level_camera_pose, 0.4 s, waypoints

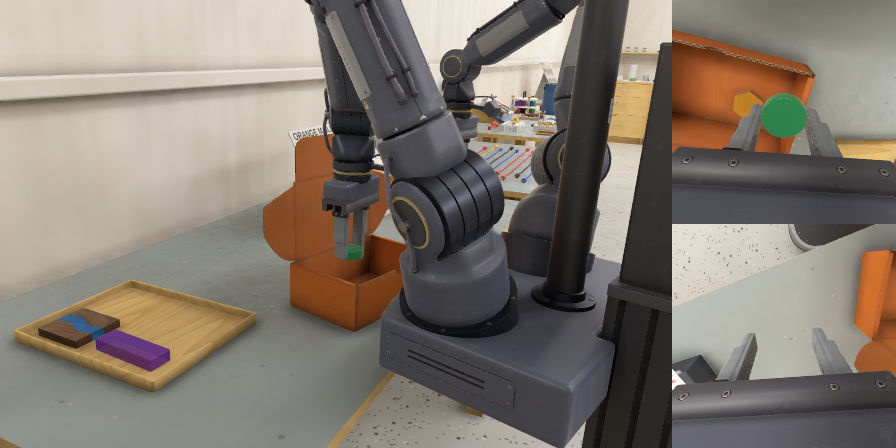R 259 251 1240, 0 100 0, -67 0 -74, 60. L 31 324 935, -1 100 0, -54 -1 -84, 46. Base. Camera 462, 1 29 96, 100 -2 0
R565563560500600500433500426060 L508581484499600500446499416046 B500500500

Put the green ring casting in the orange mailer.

L514581489500600500434500425037
